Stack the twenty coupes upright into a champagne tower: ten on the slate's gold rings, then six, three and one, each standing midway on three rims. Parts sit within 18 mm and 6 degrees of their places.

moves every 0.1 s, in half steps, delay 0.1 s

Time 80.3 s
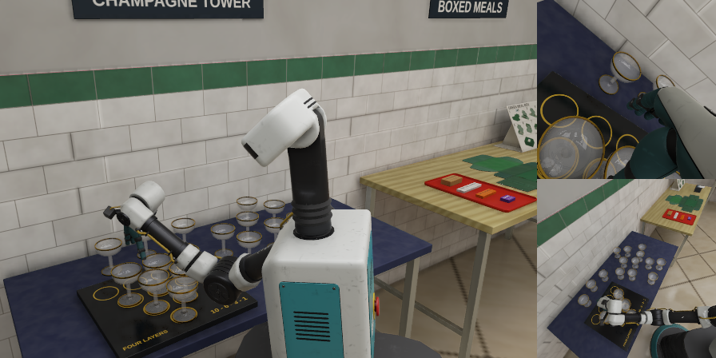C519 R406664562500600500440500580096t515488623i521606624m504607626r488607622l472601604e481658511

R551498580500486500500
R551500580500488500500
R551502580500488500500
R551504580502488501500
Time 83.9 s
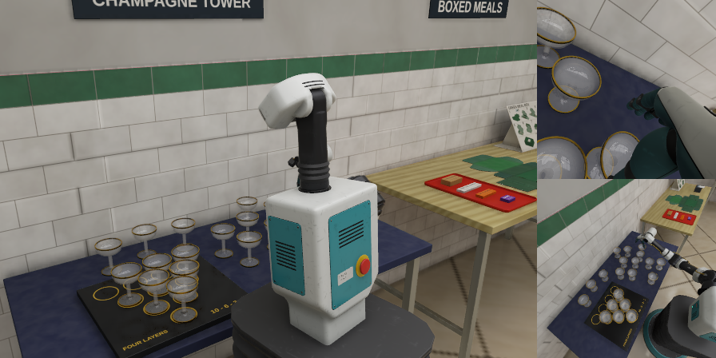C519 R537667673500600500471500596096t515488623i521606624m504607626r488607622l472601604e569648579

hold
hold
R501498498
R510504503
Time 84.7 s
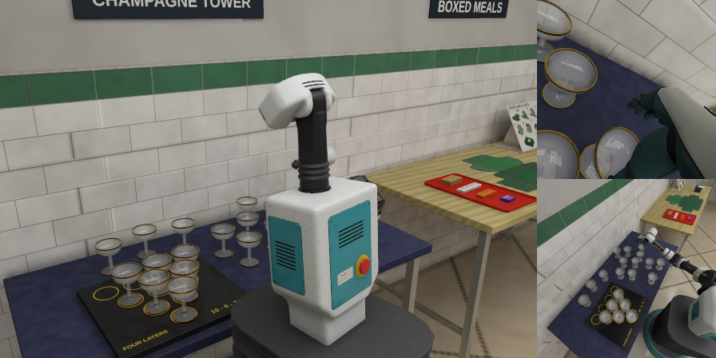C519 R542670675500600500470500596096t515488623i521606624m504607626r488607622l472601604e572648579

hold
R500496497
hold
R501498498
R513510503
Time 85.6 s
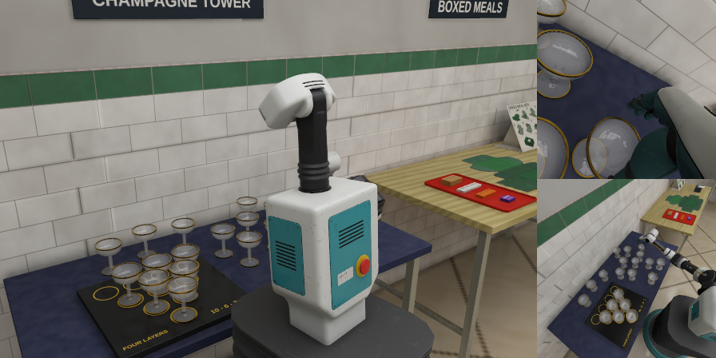C519 R546679677500600499469501595096t515488623i521606624m504607626r488607622l472601604e573649578

R500520497t500507501i500495501m500494499r500494500l500495503
R498510496t500513501i500489501m500488500r500488500
R500502497t500513501i500487501m500488500r500489500
R500498497t500507501i500495500m500494500r500496500l500497501
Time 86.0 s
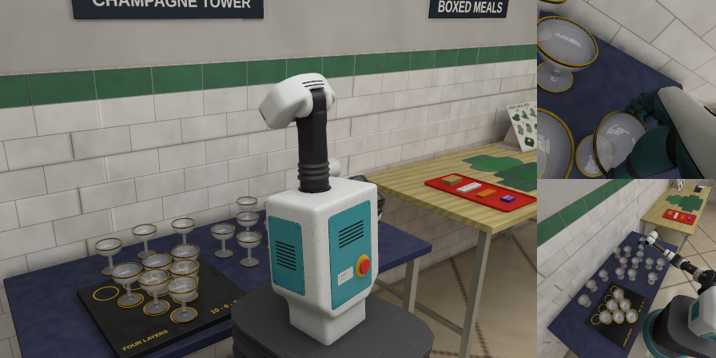C519 R546682677500600500470500595087t515495623i521597625m504597625r488597622l472597606e573650578

Rt500498501i500499500m501500500r500495500l500497501
Rt500511503i500493501m500497500
Rt500525502i500485502m500492500
Rt502539499i499479500m500488499r500497500l500498501
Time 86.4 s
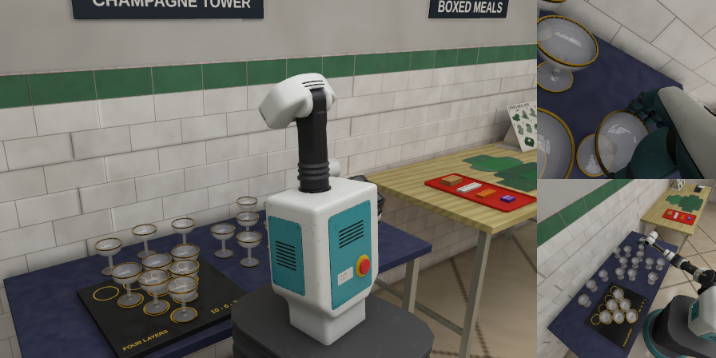C519 R546682677500600500470500595082t515498625i521594625m504596625r488593622l472594607e573650578

Ri499479500r500495500
R500494497m500488499r500494500
R500480497t500533498i499478500
R500460497m501487500r501494500
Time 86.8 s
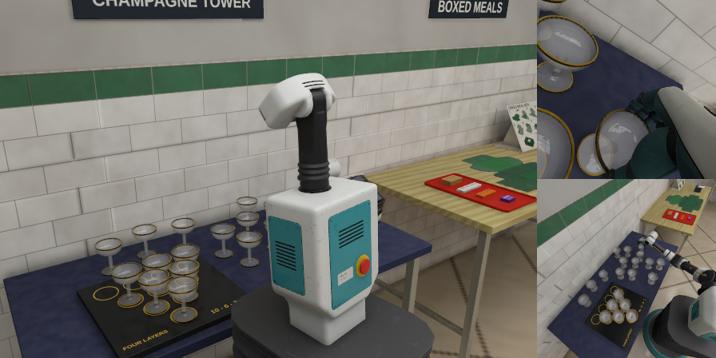C519 R546681677500600499470501595078t516502626i521594625m503595625r487592622l472592608e573650578

R497438500r501494500
R492424504502498501500
R479410514502492501500
R462404521500488500500
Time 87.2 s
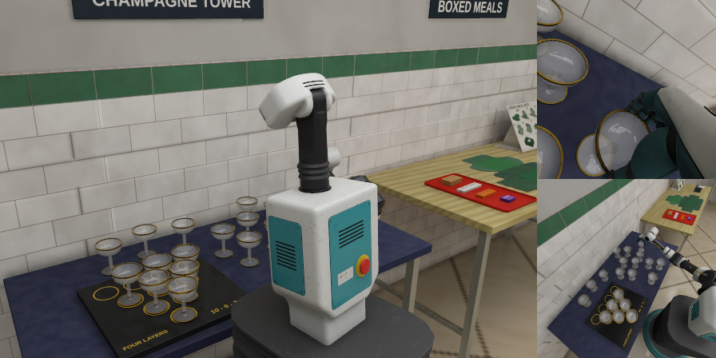C519 R544667679500600500467500594078t516501626i521594625m504595625r487591622l472592608e569644582

R442408512500484500500
R428420494501482498500
R420440466501480498500
R414462444500480500500t499534498m501488499r501494500
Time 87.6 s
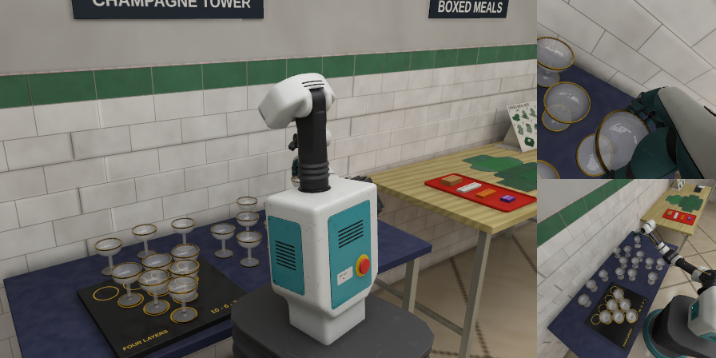C519 R532652680500600500457500590078t516501626i521594625m504595625r487591622l472592608e557636587

R414480431500482500500
R415488427500482500500
R415492424500482500500
R416494425500484500500
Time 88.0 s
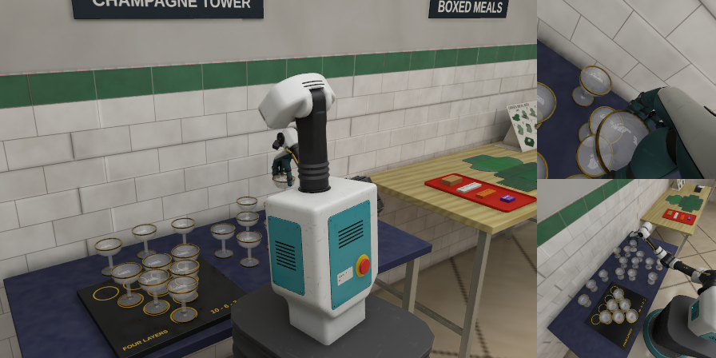C519 R511648664500600501443499583078t515501626i521593625m504595625r487591621l472592608e549644583

R416496425499484502500
R416496422499482502500
R418498424498482499500
R416496422498482499500
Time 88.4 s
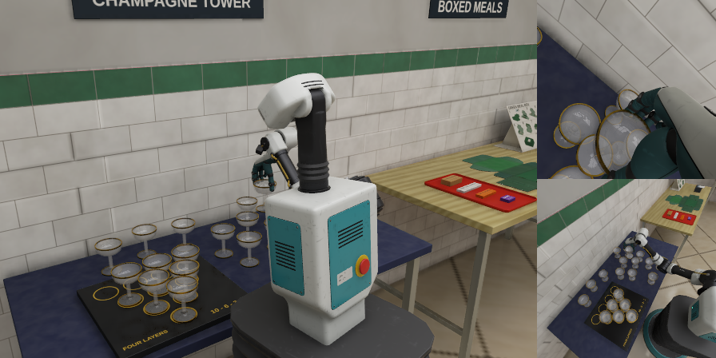C519 R492648649500600501433500575078t515501626i521593625m504595625r487591621l472592608e537650577

R418496426500484500500
R418496426500484500500
R418498424500484500500
R416496422499482502500t499534499
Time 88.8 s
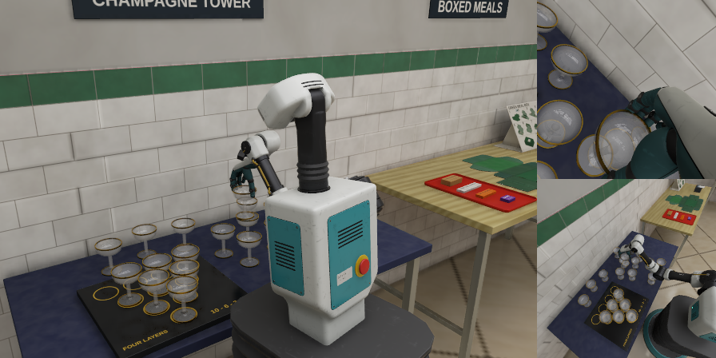C519 R475648633500600501425500566078t515501626i521593626m504595625r487591621l472592608e522654568

R418498424499482502500
R416498425500482500500
R416502425500482500500
R416508425500482500500
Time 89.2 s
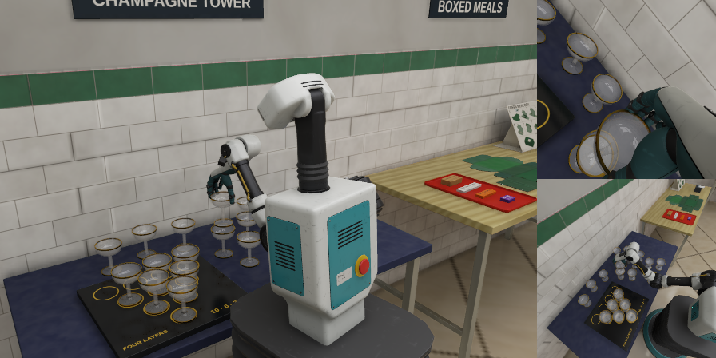C519 R456649617500600500417500556078t514501626i521593626m504595625r487591621l472592608e507654556

R418522429500482500500
R425534437500480500500
R438550450500482500500
R454558465500484500500
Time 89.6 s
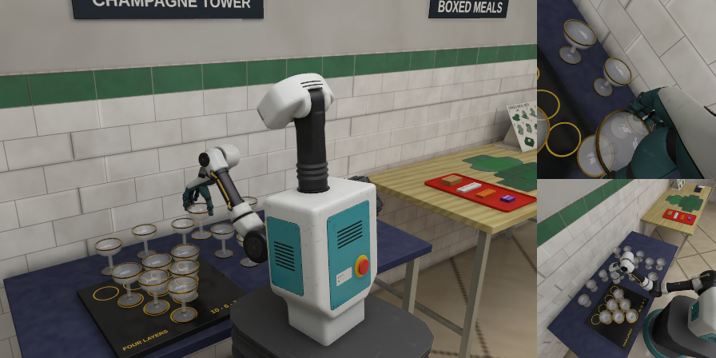C519 R440657605500600500410500544078t514501626i521593626m504595625r487591621l472592608e499655544

R468556476500488500500
R477542484500492500500
R489522491
R497506495
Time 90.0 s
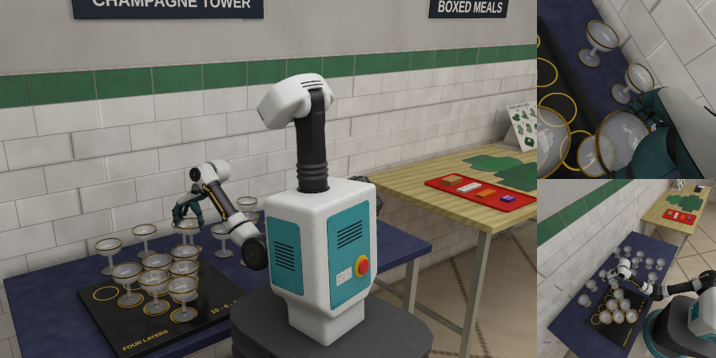C519 R435667602501600500407501538078t514501626i521593626m504595625r487591621l472592608e498657540

hold
hold
R492514494502496501500
R488532490502494501500
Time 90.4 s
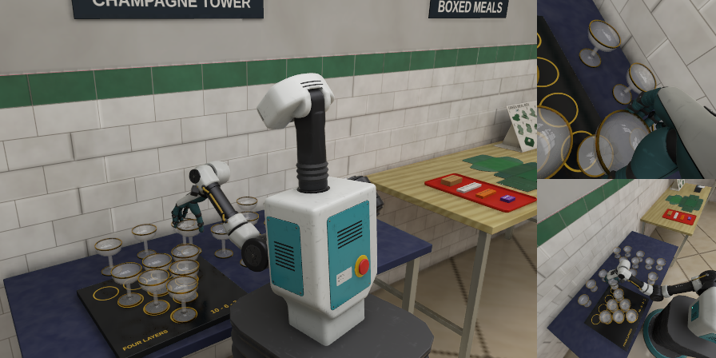C519 R434668601500600500407500537078t514501626i521593626m504595625r487591621l472592608e499658539

R487542487500496500500
R493538489500498500500
R498526493t501534499i498480500m501489500
R498516496t501526500i498485501m500492500r501495500
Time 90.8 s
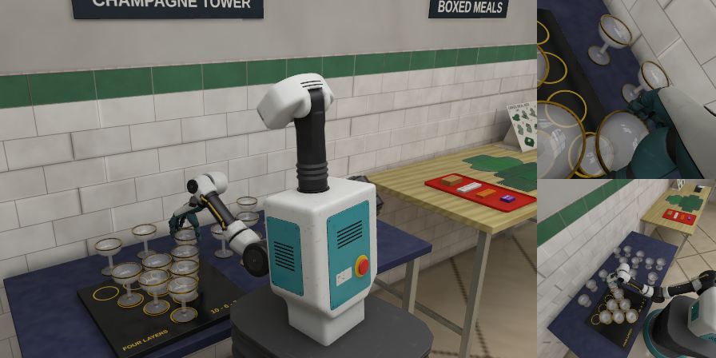C519 R433676600500600500406500535078t514501626i521593626m504595625r487591621l472592608e500660536

Rt500509501i499495501m500497500r500498500
Rt500499500i500501500m500501500r500501500l500501500
Rt499497500i500503500m500503500r500503500l500503499
R501496498t499496500i500505500m500505500r500505500l500505498
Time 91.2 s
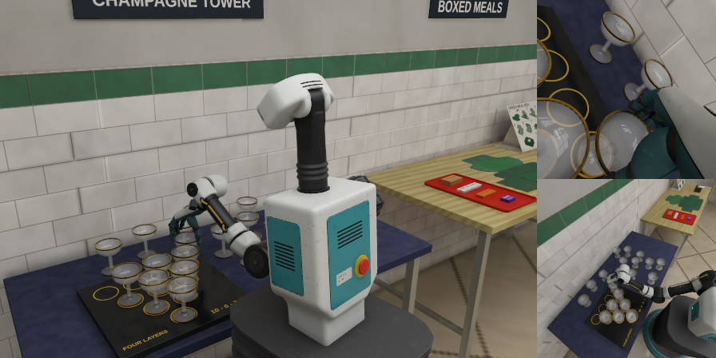C519 R432677600500600500406500535083t514498625i521595626m504597625r487593621l472593608e500661536

Rt500492498i500511498m500512500r501514500l501509496
Rt501492498m500509500r500511500l500508496
Ri500506499l500508496
Rr500503500
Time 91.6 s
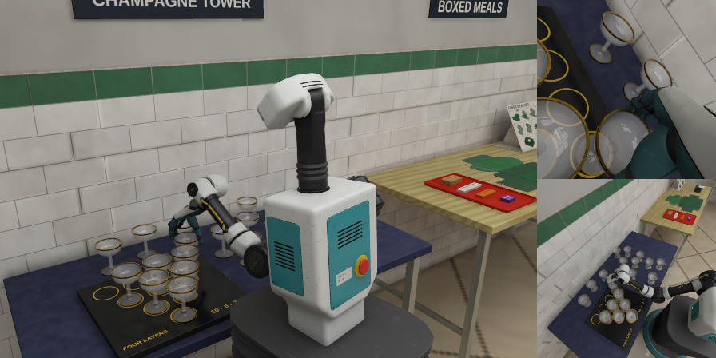C519 R433677600500600500406500535096t515489624i521606624m504607625r487605622l472602604e500661536

Rt500499500
Rt500499500
hold
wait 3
R500482497
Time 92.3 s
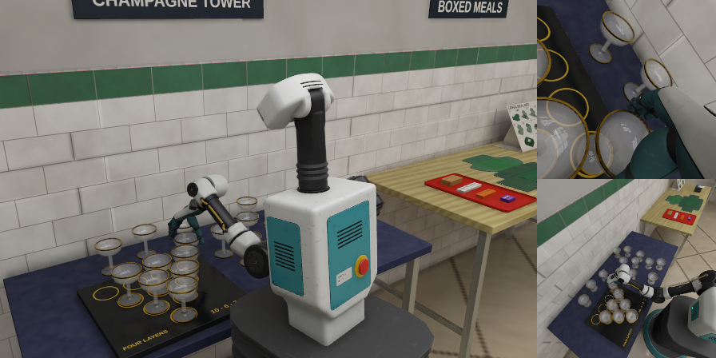C519 R433677600500600500406500535096t515488623i521606624m504607625r488607622l472605602e500661536

R501464498500498500500
R511448506
R526446519500500500500t500501501i500498501m500498500r500498500l500499501
R550452537500502500500
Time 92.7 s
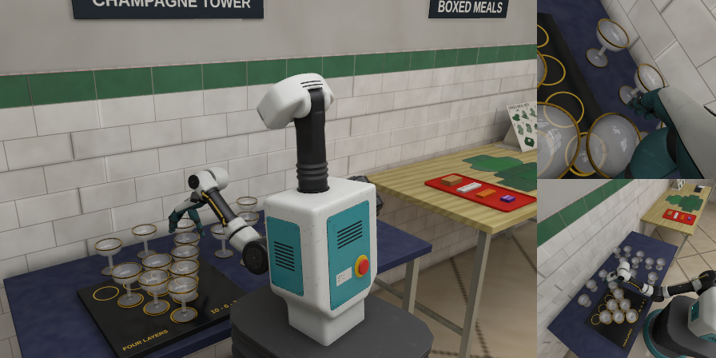C519 R435669602500600500406500534096t515488623i521606624m504607625r488607622l472605602e500658540

R570462554
R579474561500502500500
R582482564500504500500
R582488561
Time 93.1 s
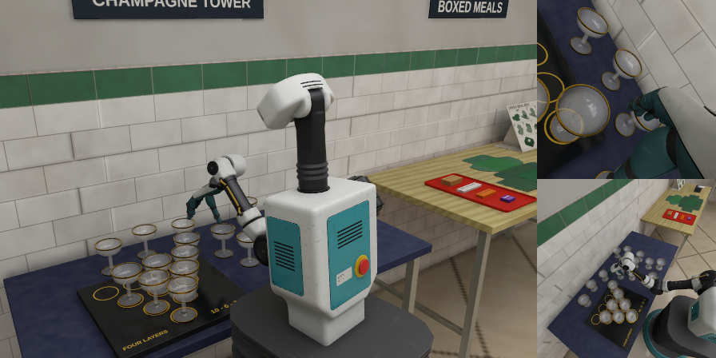C519 R451663615500600500407500536096t515489623i521603625m504605625r488605622l472603603e510659553

R584488562500502500500
R585492561500502500500
R587496557500504500500
R587500552500504500500
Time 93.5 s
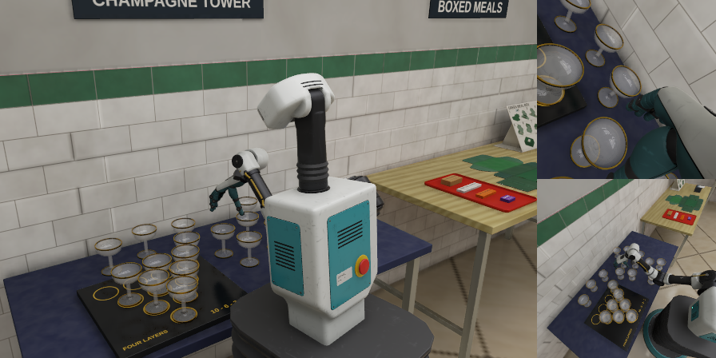C519 R470662628500600500407500538096t515489623i521603625m504605625r488605622l472603603e527659565

R591502550500504500500
R593504547500504500500
R594506542500506500500
R595508541500506500500
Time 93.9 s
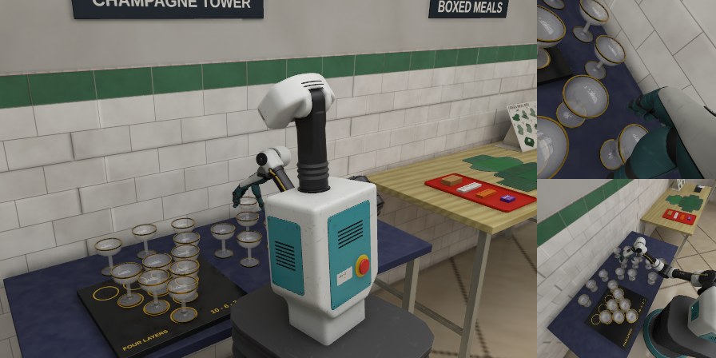C519 R489664638500600500409500541096t515489623i521603625m504605625r488605622l472603603e547658573

R595510541500504500500
R594512540500504500500
R592514538500506500500
R585514535
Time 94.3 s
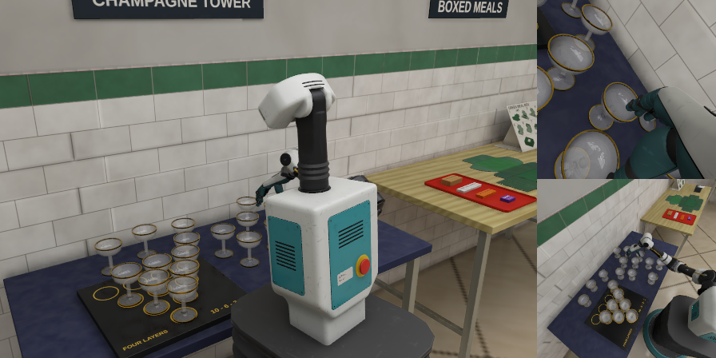C519 R510667647500600500410500544096t515489623i521603625m504605625r488605622l472603603e568653576

R574514529500504500500
R559512522
R543512517
R524506509501502498500
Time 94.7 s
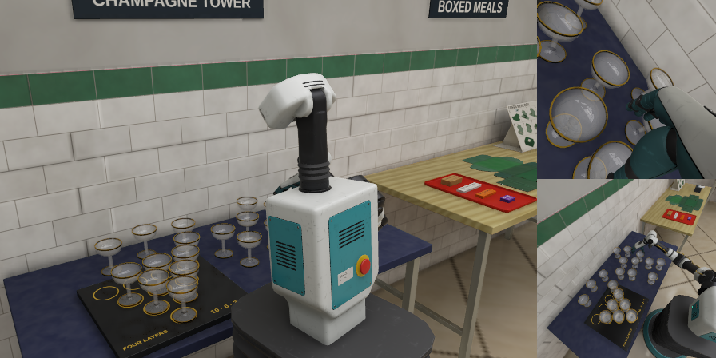C519 R523671653499600500411500546096t515489623i521603625m504605625r488605622l472603603e580648577

R507500501
hold
hold
hold
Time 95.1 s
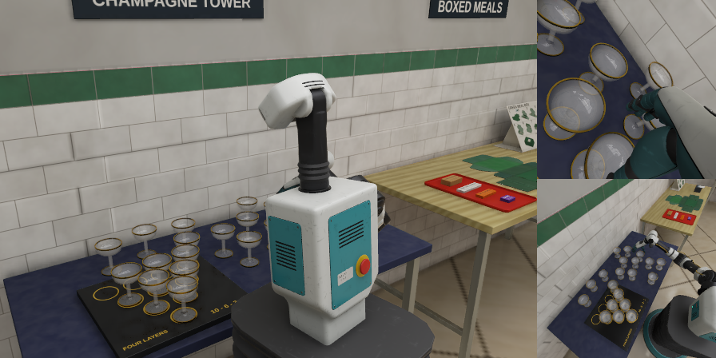C519 R524671654500600500411500546096t515489623i521603625m504605625r488605622l472603603e580648577

R514508501
R528520507500502500500
R525534507
R512540502
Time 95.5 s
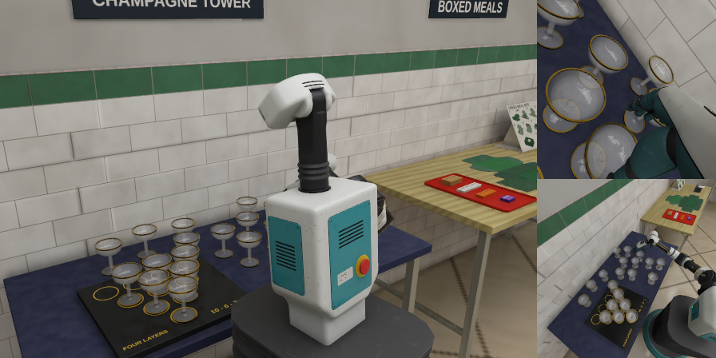C519 R528676655500600500412500547096t515489623i521603625m504605625r488605622l472603603e583648576

R503534497
R501522496t500508501i500496500m500494500r500495500l500495503
R501510496t500513501i500489500m500488500r500489500l500491505
Rm500488500r500489500
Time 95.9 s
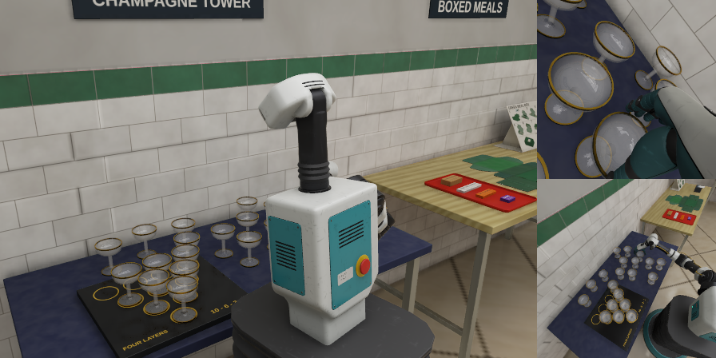C519 R529682655500600500412500547090t515494624i521598626m504599625r488600622l472598606e583650574

R500498497t500499501i500500499m500495500r500496500l500496502
Rt500503503i500501500r500497500
Rt500518505i499493502m501495500
Rt501533502i499484502m501491500
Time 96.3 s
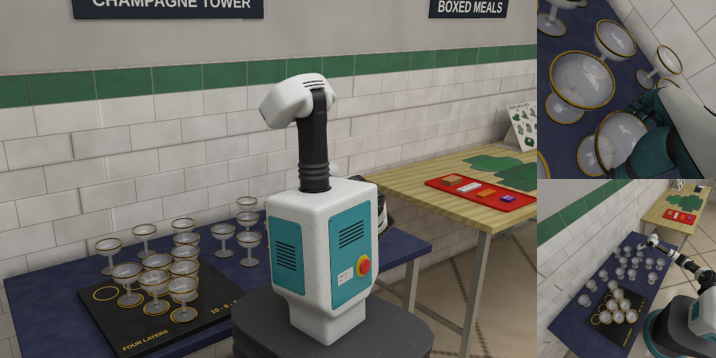C519 R529682655500600500412500547084t515497626i521597626m504596625r488593622l472594607e583650574

Rt501537501i499481502m501488500
Rt500535500m500487500
R501494498i499480501m500486499r500494500l500499500
R500482497t499532499
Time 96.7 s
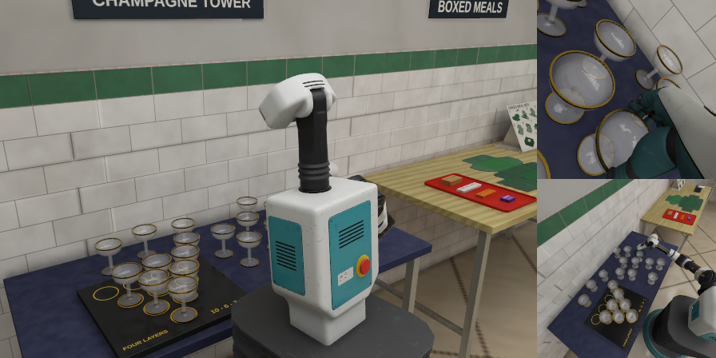C519 R529682655500600500412500547080t516501626i521596626m503596625r487593622l472594607e583650574

R500466497502500501500m501485499
R501444498
R504428498500498500500
R512412502500496500500
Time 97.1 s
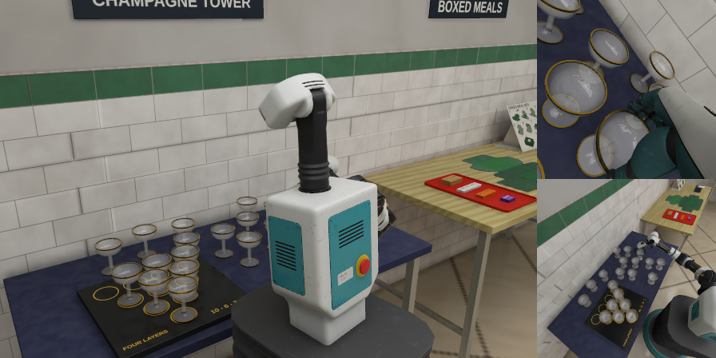C519 R529672655500600500412500547079t515501626i521595626m503595625r487591622l472593607e584646576

R513404503500492500500
R504400495500490500500
R484410482500488500500
R455428464500486500500
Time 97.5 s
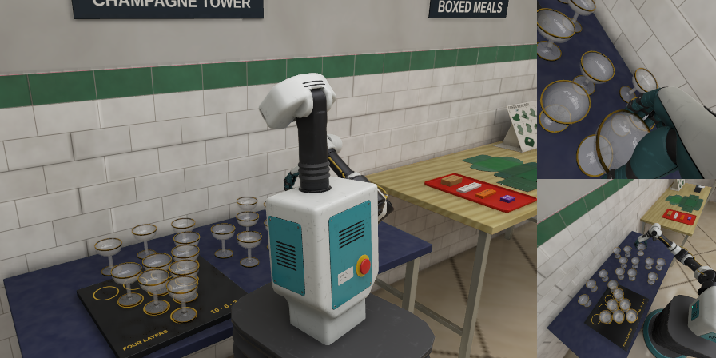C519 R530653655500600500409500541079t515501626i521595626m503595625r487591622l472593607e582639581

R435450450500486500500
R432466448500488500500
R444476458500490500500
R467486474t499532499r501497500
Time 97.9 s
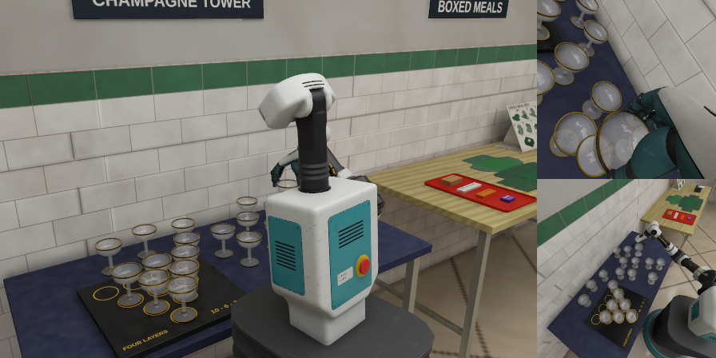C519 R516645645500600500405500532079t515501626i521595626m503595625r487591622l472593607e572642582

hold
hold
hold
hold
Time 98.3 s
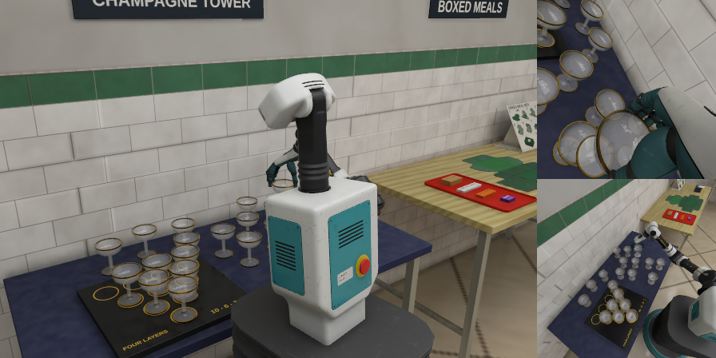C519 R515645644500600500405500531079t515501626i522595626m503595625r487592622l472593607e572642582

B500501506
Rt499531500r501496500 B501502517
B502503530
B502503541
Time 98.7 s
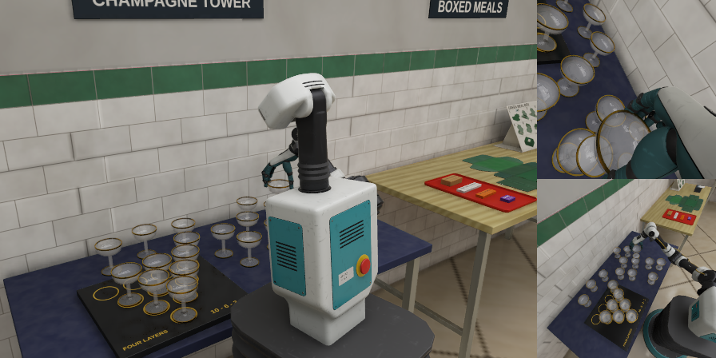C519 R506645643499600500404499527079t514501626i522594626m503595625r488592622l472593607e565642584

B502504552
B503506561
B503507568
B503507573
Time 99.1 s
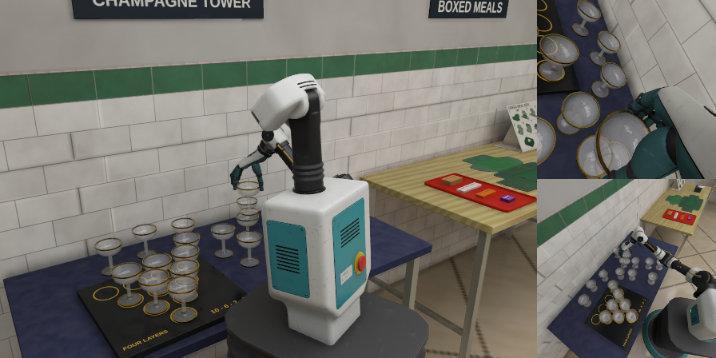C519 R474645635500600500400500510079t514500626i522594626m503595625r488592622l472593607e542642587

B503507576
B504507577
B504507578
Rt501531500m501487500 B503507574
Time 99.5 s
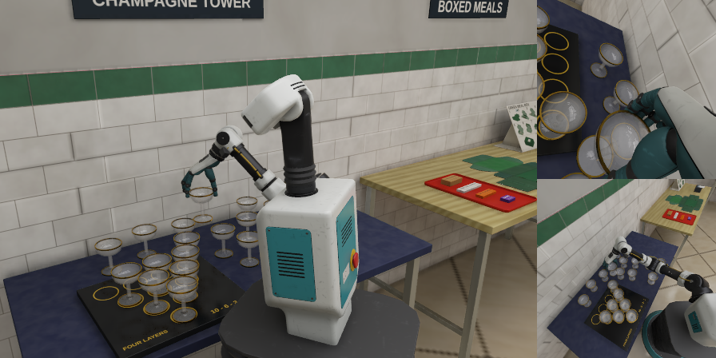C519 R434645617500600500401500486079t514500626i522594626m503595625r488592622l472593607e512642586

B503507569
B503506562
B502505554
B502504544
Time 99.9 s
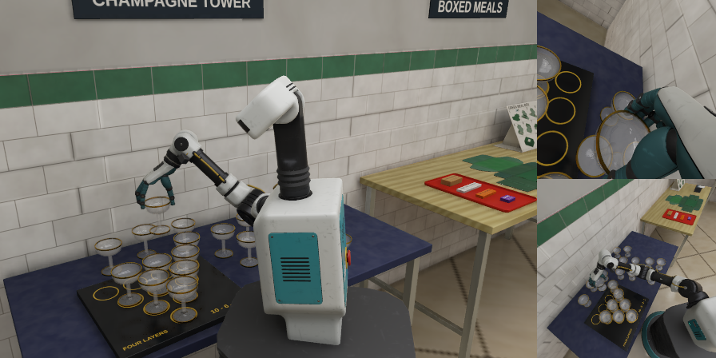C519 R406645595500600500405500468079t514500626i522594626m504595626r488591622l472593607e488642579

B501503533
B501502520
B500501509
R503496497
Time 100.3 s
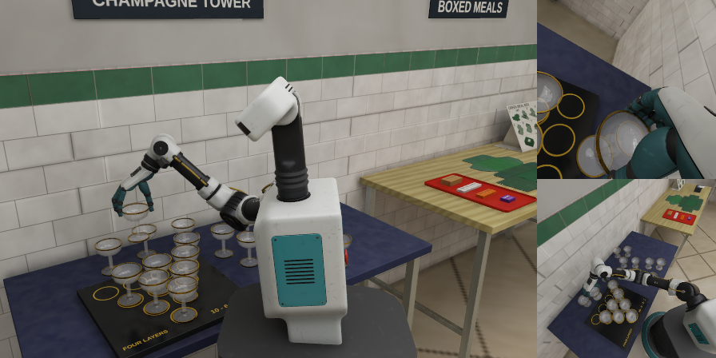C519 R396645585500600500408500461079t514500626i522594626m504595626r488591622l472593607e480642576

hold
hold
hold
R500512487t501530500i498482501r500497501
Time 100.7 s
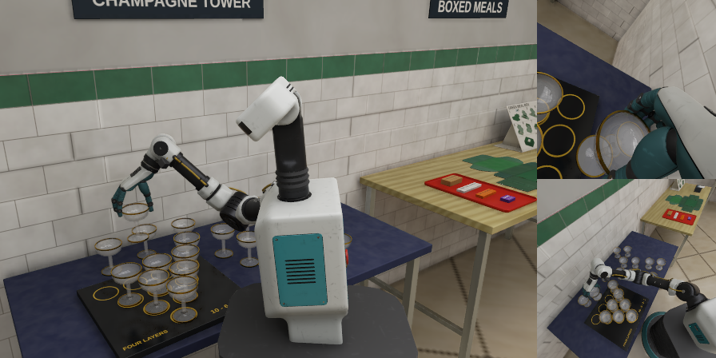C519 R397645586500600500408500462079t514500626i522594626m504595626r488591622l472593607e480642576

R499528479500498500500
R497544469500496500500
R494556462500496500500t501530500r501496500
R494570457500496500500
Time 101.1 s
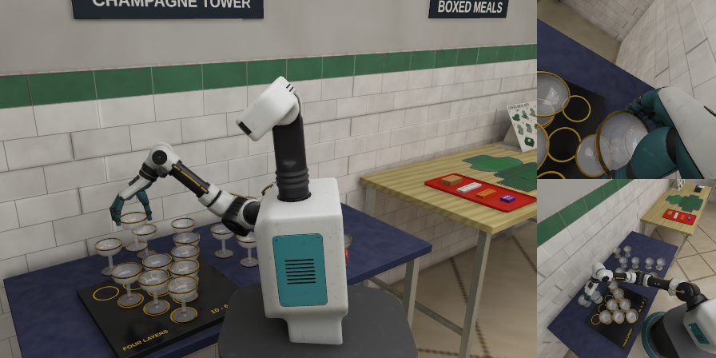C519 R396655580500600500408500460079t515500626i521594626m504595626r487591622l472593607e482648573

R495574452502496501500
R500568459502496501500
R504562467500496500500
R505552478
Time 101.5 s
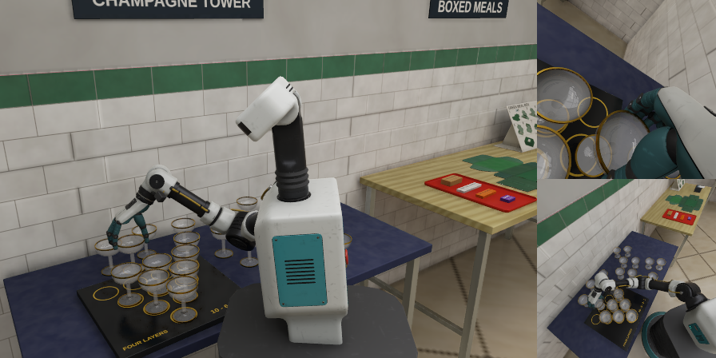C519 R395670572500600500410500457079t515500626i521594626m504595626r488591622l472593607e485657568

R503538487
R502524494
R501512498t500523501i499486501m501490500r500497500
R501502498t500508501i499495501m500497500r500499500
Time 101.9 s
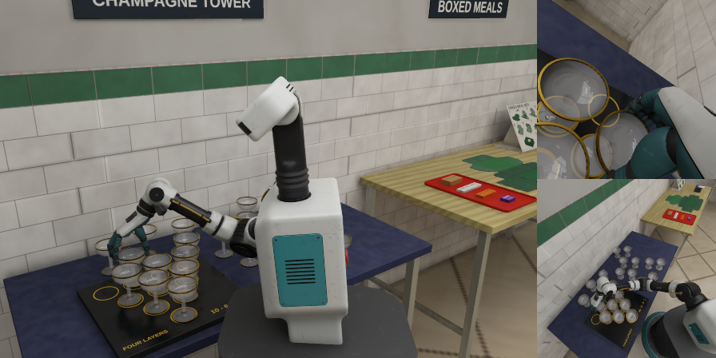C519 R395677570500600500410500457079t515500626i521594626m504595626r488591622l472593607e487660566

R501498498t500499500i500501500m500501500r500501500l500501500
Rt500497500i500503500m500503500r500504500l501500500
Rt500496499i500503500m500505500r500505500l501503499
Rt499493498i500506499m500512499r500514500l500511494
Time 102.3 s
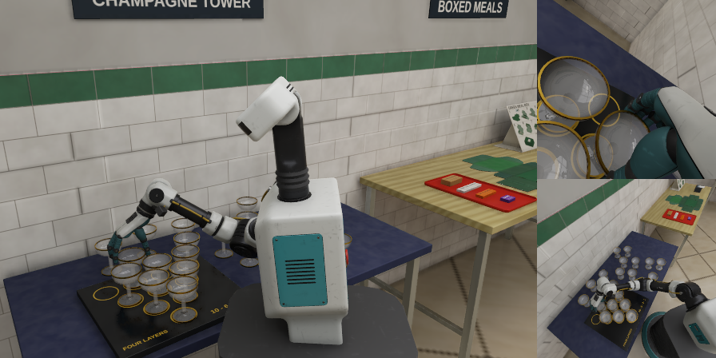C519 R395677570500600500410500457087t516496625i521598626m503598626r487594622l473594607e487660566

Rt499492498i500508499m500509500
hold
Rr500503499l499504498
hold
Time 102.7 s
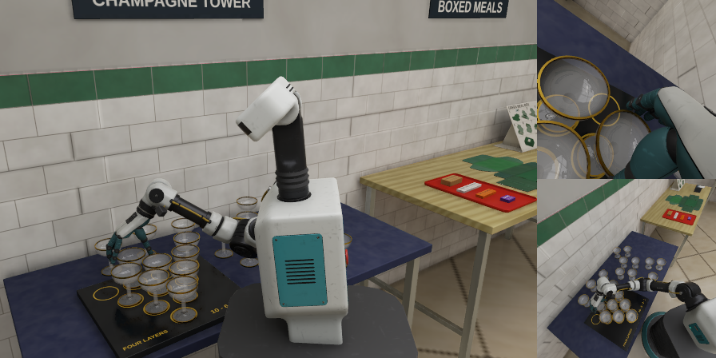C519 R395678570500600500410500457096t515489623i521604625m503607626r487606622l473602603e487660566

hold
hold
R503480497
R503462500
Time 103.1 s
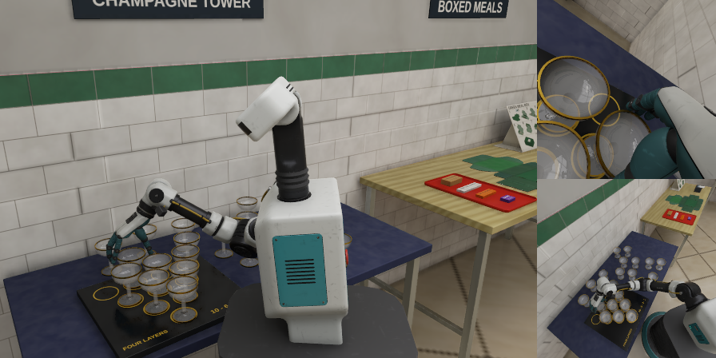C519 R395677570500600500410500457096t515488623i521604625m503607626r487607622l472605602e487660566

R503448513500502500500
R499446530500508500500t500501501i500501500m501498500r500498500l500499501
R495458560500516500500
R493476589500520500500r500499500
